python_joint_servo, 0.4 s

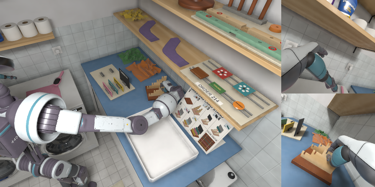R joints 40 52 -7 46 103 -62 -70, 726 -706 101, 32 24 -92, 84 38 39, 0, tips 26 69 144, 30 87 156, 6 85 154. L joints -22 32 39 126 46 -26 59, 501 545 292, 83 -42 -37, -54 -75 -37, 119, tips 21 14 152, 30 -130 154, 6 -130 154. Torso joints 568. Base. Camera -378 -734 1201, 67 14 -72, 20 -98 0
right.servo_j([0.691, 0.902, -0.126, 0.804, 1.801, -1.074, -1.215])
right.gripper.move(0.000)
right.move_thumb(0.026, 0.069, 0.144)
right.move_index(0.030, 0.087, 0.156)
right.move_middle(0.006, 0.085, 0.154)
left.servo_j([-0.382, 0.561, 0.677, 2.207, 0.796, -0.461, 1.025])
left.gripper.move(0.119)
left.move_thumb(0.021, 0.014, 0.152)
left.move_index(0.030, -0.130, 0.154)
left.move_middle(0.006, -0.130, 0.154)
torso.move(0.568)
base.move(0.000, 0.000, 0.000)

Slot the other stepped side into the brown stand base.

right.servo_j([0.692, 0.900, -0.127, 0.801, 1.799, -1.074, -1.217])
right.gripper.move(0.021)
right.move_thumb(0.023, 0.049, 0.152)
right.move_index(0.030, 0.094, 0.156)
right.move_middle(0.006, 0.092, 0.153)
left.servo_j([-0.380, 0.560, 0.677, 2.207, 0.795, -0.462, 1.026])
left.move_thumb(0.021, 0.013, 0.152)
